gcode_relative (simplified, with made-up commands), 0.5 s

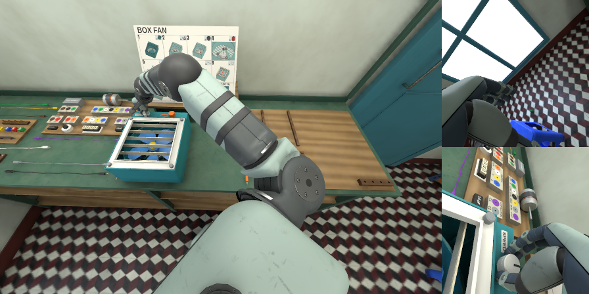R 702 -191 135, 1 0 -100, 99 11 1, 21, tips 12 23 104, 20 55 105, 5 58 105, -8 36 47. L 141 590 168, 0 0 -100, -63 -78 0, 81, tips 13 10 103, 18 -89 104, 3 -89 105, -11 -90 102. Base. Head -48 57. Camera 100 -49 640, 36 -40 -84, -74 -68 0

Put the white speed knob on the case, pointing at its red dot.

T1 G91 G1 X-0.5 Y0.3 Z-0.1 A-0.1 B-0.1 C0.8 S25.7
T1 M100 (thumb) -0.7 -10.4 1.3
T1 M100 (index) 0.3 5.7 0.6
T1 M100 (middle) 0.0 6.9 0.7
